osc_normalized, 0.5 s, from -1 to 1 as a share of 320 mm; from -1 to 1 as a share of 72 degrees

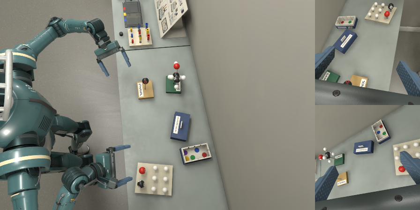R 416 -318 452, 76 11 -64, -19 -91 -37, 110. L 476 130 379, 24 -74 -62, -91 4 -40, 110. Base. Camera 442 -436 1292, 16 34 -93, 95 -29 6

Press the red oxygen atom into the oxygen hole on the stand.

[0.000, 0.000, 0.000, 0.000, 0.000, 0.000, -1.00, 0.001, 0.001, 0.001, 0.000, 0.000, 0.000, -1.00, 0.144, 0.249, -0.061]
